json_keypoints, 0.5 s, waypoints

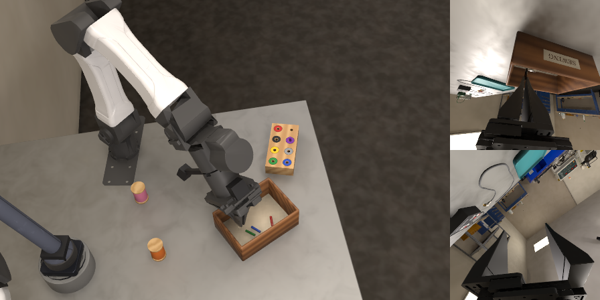R 270 -327 127, 95 27 -14, -18 87 46, 75. L 335 81 57, 41 -39 -82, 71 70 2, 4. Camera 417 -472 1009, -10 60 -79, 100 5 -8
{"right": {"points": [155.5, -360.1, 144.3, 278.2, -368.7, 105.0, 261.3, -286.3, 149.1]}, "left": {"points": [285.4, 127.8, 155.9, 343.2, 88.9, 57.5, 326.3, 72.4, 56.9]}}

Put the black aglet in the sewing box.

{"right": {"points": [155.6, -360.1, 144.3, 278.2, -368.7, 105.0, 261.3, -286.2, 149.1]}, "left": {"points": [301.3, 125.6, 137.8, 345.0, 84.5, 33.4, 328.7, 72.9, 33.0]}}
